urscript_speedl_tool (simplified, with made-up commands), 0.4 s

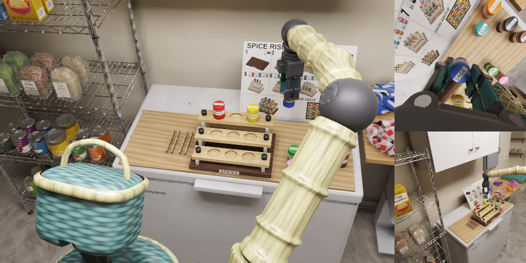R 253 871 1105, 0 100 1, 13 1 -99, 40. Camera 1077, -6 68 73, 100 8 0

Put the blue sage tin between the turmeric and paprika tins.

speedl(in_tool([-0.167, 0.010, -0.144, 0.00, 0.00, 0.00]), a=5)
rq_move(175)
